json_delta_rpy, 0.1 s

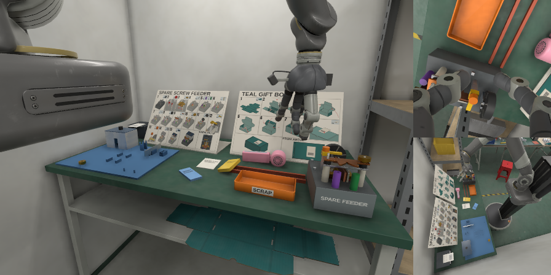R 548 -321 983, 0 1 -100, 93 37 0, 31, tips 0 -28 176, 30 122 160, 0 26 178, -30 124 157. Base. Camera -99 -325 1130, 87 40 -27, 42 -91 -1

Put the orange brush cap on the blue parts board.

{"arm": {"position": {"x": 4.4, "y": -20.0, "z": -1.8}, "rotation": {"roll": 0.4, "pitch": -0.7, "yaw": -2.0}}}
